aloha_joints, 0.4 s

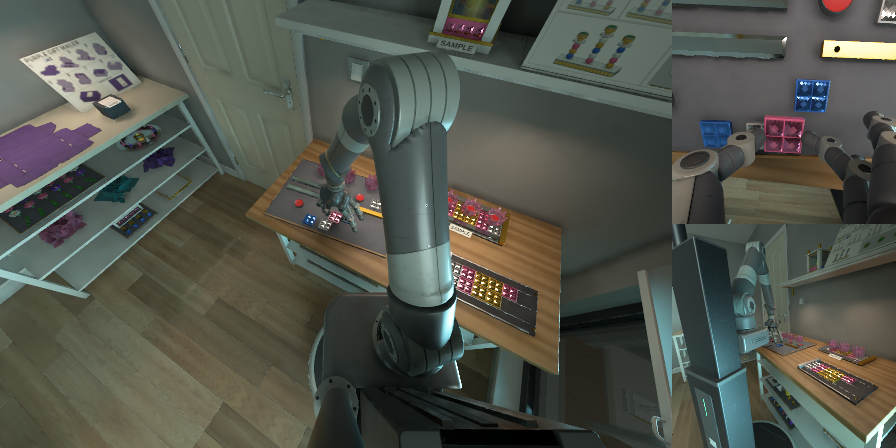R joints -17 32 3 115 -12 38 125, 517 163 75, 0 0 -100, -38 -92 0, 42, tips 0 -34 176, 30 100 174, 0 31 178, -30 95 176. Torso joints 770. Camera 9 157 824, 53 0 -85, 1 -100 0
[-0.295, 0.563, 0.053, 2.010, -0.216, 0.660, 2.174, 0.28, 0.000, -0.034, 0.176, 0.030, 0.100, 0.174, 0.000, 0.031, 0.178, -0.030, 0.095, 0.176, 0.770]

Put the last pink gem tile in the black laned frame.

[-0.127, 0.477, 0.031, 2.179, -0.176, 0.571, 2.019, 0.18, 0.000, -0.022, 0.173, 0.030, 0.096, 0.175, 0.000, 0.014, 0.173, -0.030, 0.095, 0.176, 0.770]
